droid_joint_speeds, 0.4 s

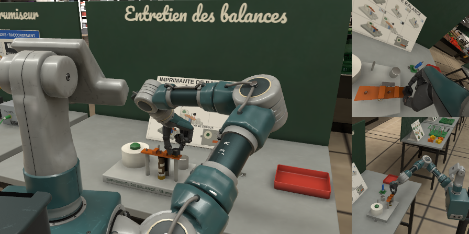R joints 124 30 -114 98 82 -90 106, 583 -118 146, 1 1 -100, 73 -69 0, 17, tips 15 24 124, 15 69 126, 6 43 73, -10 40 64, -21 39 59. Torso joints 560. Base. Camera -319 -221 572, 94 11 -33, 11 -99 0

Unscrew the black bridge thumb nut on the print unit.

[-0.06, -0.17, 0.00, -0.24, 0.19, -0.31, 0.49, 1.00, 0.002, 0.015, -0.005, 0.003, -0.019, -0.006, 0.000, 0.000, -0.006, 0.000, 0.000, -0.003, 0.000, 0.002, -0.003, 0.001, 0.000, 0.000, 0.000]
